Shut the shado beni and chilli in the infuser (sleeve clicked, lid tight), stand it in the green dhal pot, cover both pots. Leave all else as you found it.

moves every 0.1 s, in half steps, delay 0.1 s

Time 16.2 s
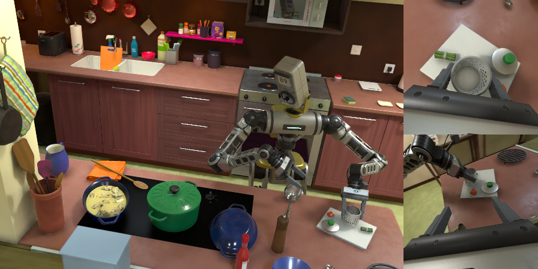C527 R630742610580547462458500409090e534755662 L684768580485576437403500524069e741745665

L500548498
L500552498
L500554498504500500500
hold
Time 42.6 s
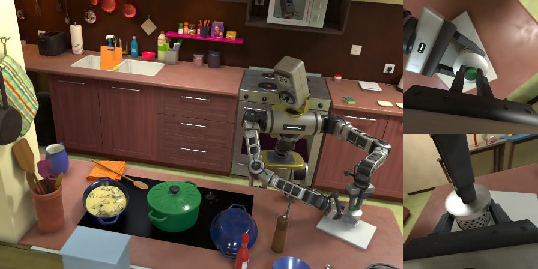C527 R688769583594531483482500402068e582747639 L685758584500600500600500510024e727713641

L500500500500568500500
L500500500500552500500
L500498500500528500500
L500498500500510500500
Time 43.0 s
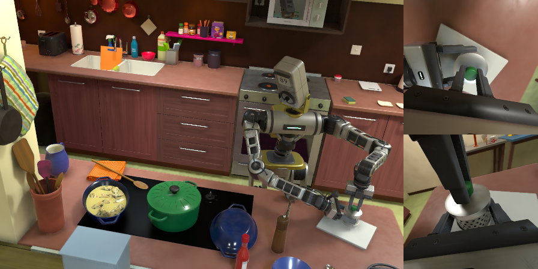C527 R688769583594531483482500402068e582747639 L685758583500600500591500458024e727713641

hold
hold
L500500500500500500516
hold
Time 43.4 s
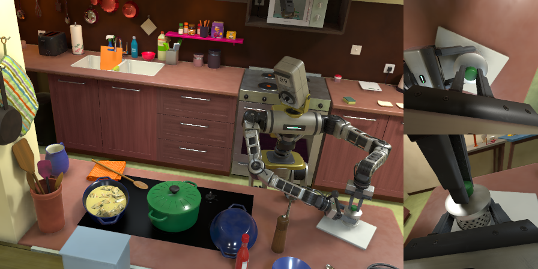C527 R688769583594531483482500402068e582747639 L685758583500600500589500454024e727713641

hold
hold
L500500500500496500500
L500500500500478500500
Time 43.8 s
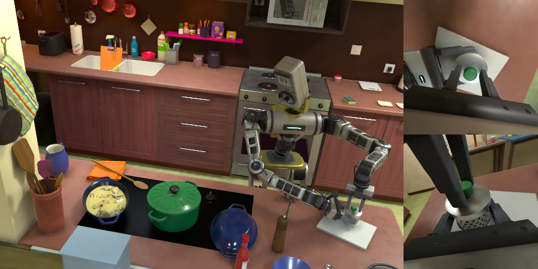C527 R687769583594531483482500402068e582747639 L685758583500600500589500454040e727713641

L500498500500456500500
L500498500500434500500
L500498500500416500500
L500500500500406500500
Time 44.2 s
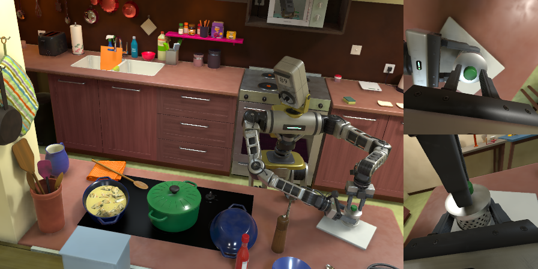C527 R687769583594531483482500402068e582747639 L685758583501600500600499491040e727713641

L500498500500404500500
L500498500500404500500
L500498500500402500500
L500500500498402502500
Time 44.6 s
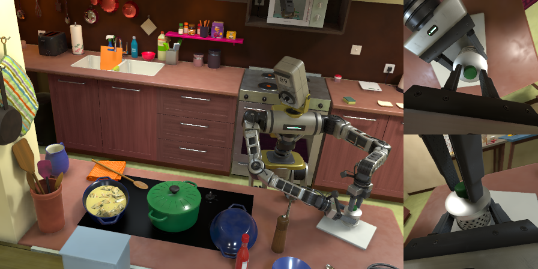C527 R687769583594531483482500402068e582747639 L685758583501600500580499559040e727713641

L500498500496402504500
L500498500496404504500
L498498500496404506500
L498498500494402506500e512500508
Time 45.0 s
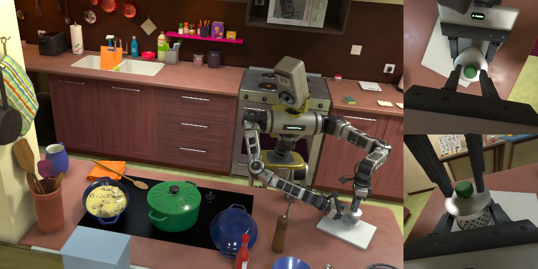C527 R687769583594531483482500402068e582747639 L685757583498600497511503599040e728714642

L500496498492402506500
L502496498494404506500
L500498498494404506500
L500498500494402506500
